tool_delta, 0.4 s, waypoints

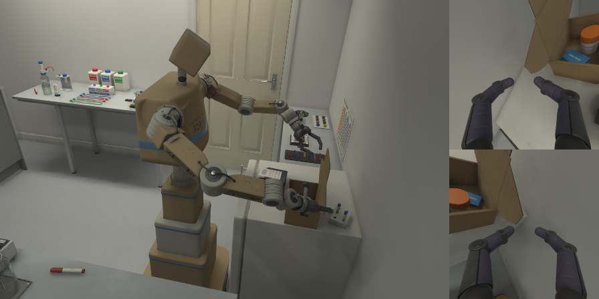R 410 788 929, 75 53 40, 65 -44 -63, 35, tips 0 -25 146, 0 27 147. L 493 769 1375, 52 50 -69, -83 47 -30, 34, tips 0 25 146, 0 -26 146. Base. Camera 991, 2 49 87, 100 -4 0

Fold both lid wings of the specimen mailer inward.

R503505508497502501474t500514496i500480495 L494490536500500500466t500481494i500527490 B500500500
